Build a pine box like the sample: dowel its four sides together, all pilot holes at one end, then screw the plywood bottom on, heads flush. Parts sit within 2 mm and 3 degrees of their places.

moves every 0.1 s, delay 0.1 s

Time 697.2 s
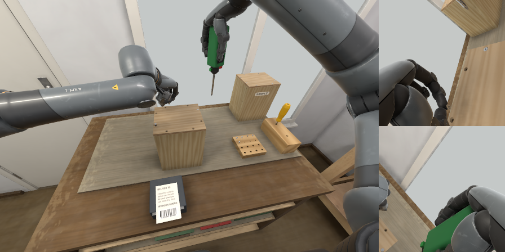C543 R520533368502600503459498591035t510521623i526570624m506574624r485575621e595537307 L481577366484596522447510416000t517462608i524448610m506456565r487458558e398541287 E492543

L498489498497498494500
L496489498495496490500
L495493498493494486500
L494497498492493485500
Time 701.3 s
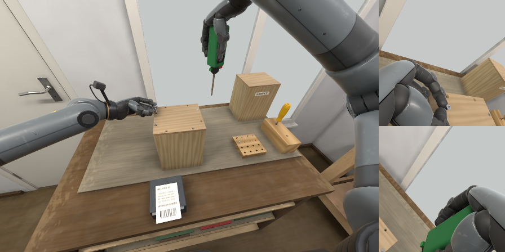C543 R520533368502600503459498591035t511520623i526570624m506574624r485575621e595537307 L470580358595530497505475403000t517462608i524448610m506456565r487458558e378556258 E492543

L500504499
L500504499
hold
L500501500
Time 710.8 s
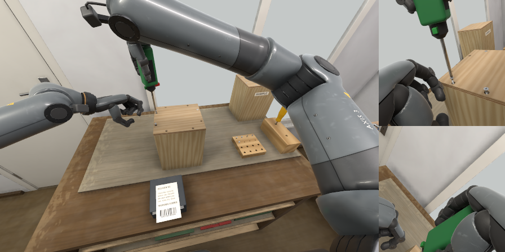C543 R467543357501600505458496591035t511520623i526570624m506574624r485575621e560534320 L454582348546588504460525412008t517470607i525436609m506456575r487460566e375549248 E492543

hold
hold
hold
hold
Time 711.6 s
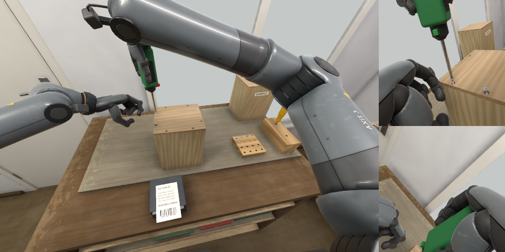C543 R467544357500600505458495591035t511521623i526570624m506574624r485575621e560535320 L454582348546588504460526412008t517470607i525436609m506456575r487460566e375549249 E492543

R500516503
hold
R500516503
hold
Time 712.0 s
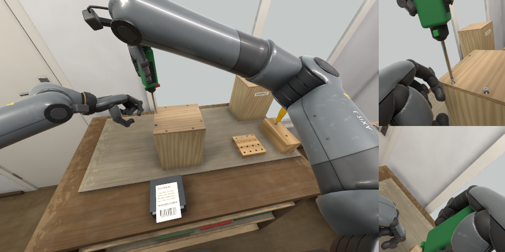C543 R467544357500600506458495591035t510520623i526570624m506574624r485575621e560535320 L454582348546588504460525412008t517470607i525436609m506456575r487460566e375549249 E492543

hold
R500516503
hold
hold
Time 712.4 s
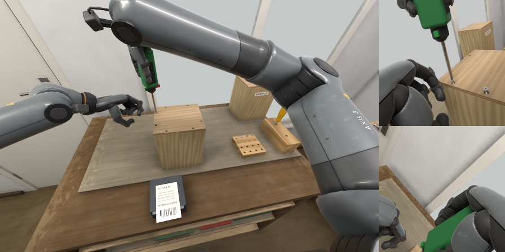C543 R467544357500600506458495590035t510520623i526570624m506574624r485575621e560535320 L454582348546588504460525412008t517470607i525436609m506456575r487460566e375549249 E492543

hold
R500516503
hold
hold
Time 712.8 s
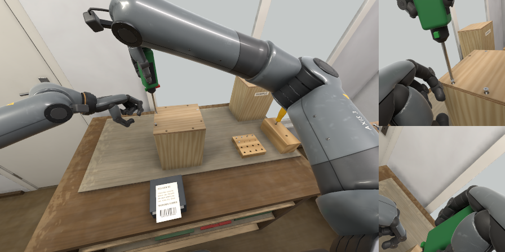C543 R467545357500600506458495590035t510520623i526570624m506574624r485575621e560536320 L454582348546588504460525412008t517470607i525436609m506456575r487460566e375549249 E492543

hold
R501516503
hold
hold
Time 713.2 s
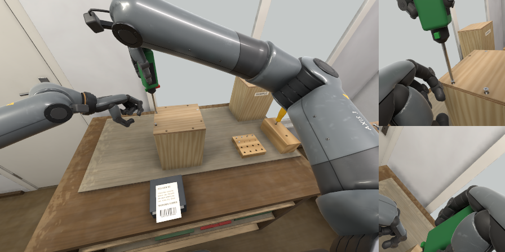C543 R467545357500600506457495590035t510521623i526570624m506574624r485575621e561536320 L454582348546588504460525412008t517470607i525436609m506456575r487460566e375549249 E492543

R500516504
hold
R500516503
hold
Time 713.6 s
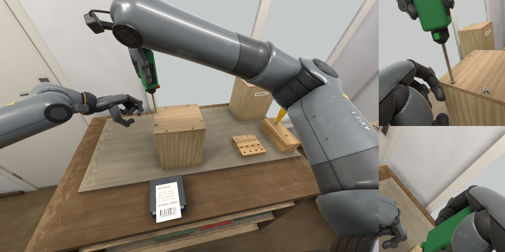C543 R467545357500600506457495590035t510520623i526570624m506574624r485575621e560536321 L454582348546588504460526412008t517470607i525436609m506456575r487460566e375549249 E492543

hold
R501516504
hold
R501516503
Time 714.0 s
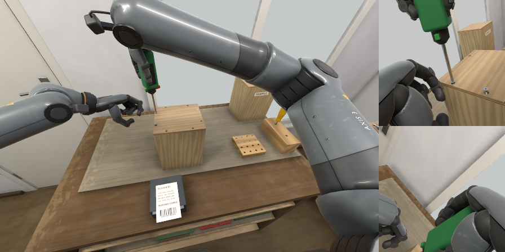C543 R467545357501600506457495590035t510520623i526570624m506574624r485575621e561536321 L454582348546588504460526412008t517470607i525436609m506456575r487460566e375549249 E492543

R500516503
R500517504
hold
hold
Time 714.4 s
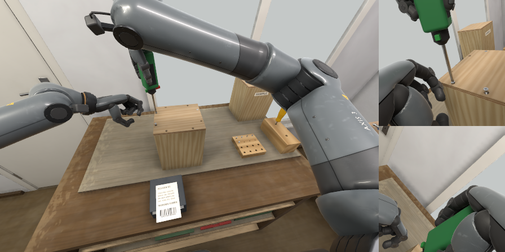C543 R467546357500600506457495590035t510520622i526570624m506574624r485575621e561536321 L454582348546588504460526412008t517470607i525436609m506456575r487460566e375549249 E492543

hold
R501517504
hold
R501517503
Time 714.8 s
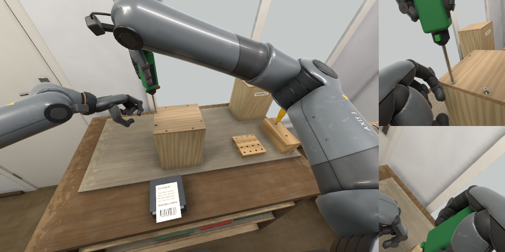C543 R467546357500600506457495590035t509520622i526570624m506574624r485575621e561536321 L454582348546588504460526412008t517470607i525436609m506456575r487460566e375549249 E492543

hold
R500517504
hold
hold
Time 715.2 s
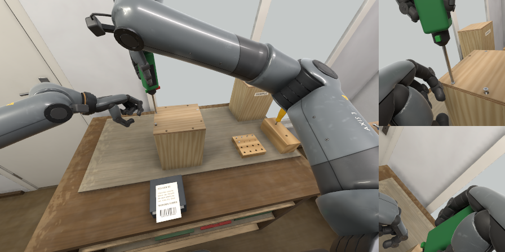C543 R467546357500600506457495590035t509520622i526570624m506574624r485575621e561536321 L454582348546588504460526412008t517470607i525436609m506456575r487460566e375549249 E492543

hold
hold
hold
hold
